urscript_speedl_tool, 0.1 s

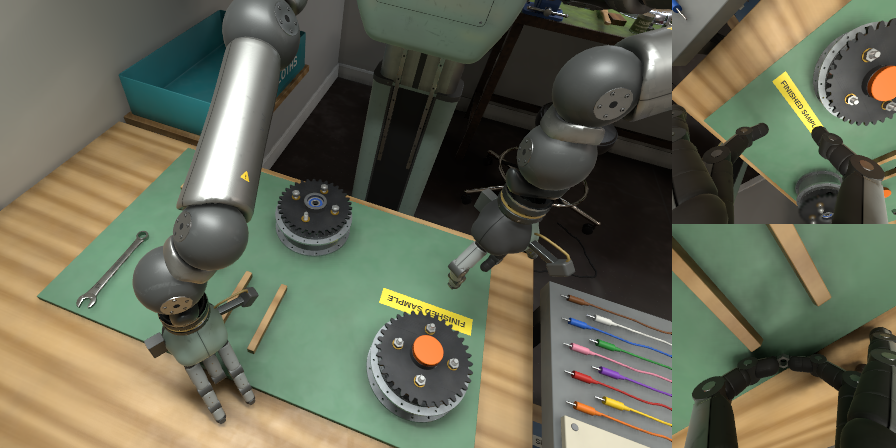R -145 614 229, 1 100 0, 63 0 -78, 8, tips 0 -14 128, 23 95 135, 0 12 130, -23 91 139. L 271 481 334, 0 100 1, -87 0 -50, 50, tips 0 42 145, 23 -102 129, 0 -26 147, -23 -102 129. Base. Camera 626, 8 76 65, 99 -10 0

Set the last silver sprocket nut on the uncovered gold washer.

speedl(in_tool([0.000, 0.000, 0.000, 0.00, 0.00, 0.00]), a=5) # right
rq_move(255) # right
set_thumb([0.000, 0.000, 0.000]) # right
set_index([0.000, -0.016, 0.004]) # right
set_middle([0.000, 0.000, 0.000]) # right
set_ring([0.000, 0.000, 0.000]) # right
speedl(in_tool([0.000, 0.000, 0.000, 0.00, 0.00, 0.00]), a=5) # left
rq_move(186) # left
set_thumb([0.000, -0.034, 0.000]) # left
set_index([0.000, 0.000, 0.000]) # left
set_middle([0.000, -0.022, 0.000]) # left
set_ring([0.000, 0.000, 0.000]) # left
set_base([0.000, 0.000, 0.00])
